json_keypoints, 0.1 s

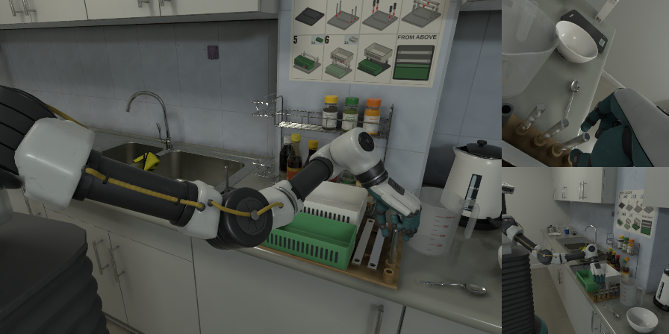R 435 -697 963, 0 -3 -100, -17 -99 3, 14, tips 15 26 124, 15 68 126, 6 44 74, -10 40 66, -22 39 60. Base. Camera -233 -574 1376, 88 29 -38, 31 -95 -1
{"arm": {"points": [435.2, -693.1, 1083.3, 437.6, -680.1, 962.8, 431.8, -714.1, 963.9], "thumb": [15.0, 26.2, 124.2], "index": [15.1, 67.6, 125.6], "middle": [6.5, 43.7, 74.0], "ring": [-9.9, 40.3, 65.9], "little": [-21.6, 39.1, 59.8]}, "base": [0.0, 0.0, 0.000]}

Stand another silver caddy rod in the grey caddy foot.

{"arm": {"points": [435.2, -693.3, 1083.8, 437.1, -682.6, 963.4, 432.1, -711.9, 964.4], "thumb": [15.0, 31.2, 124.2], "index": [15.1, 61.6, 125.7], "middle": [6.4, 43.9, 73.8], "little": [-21.4, 39.2, 59.9]}}
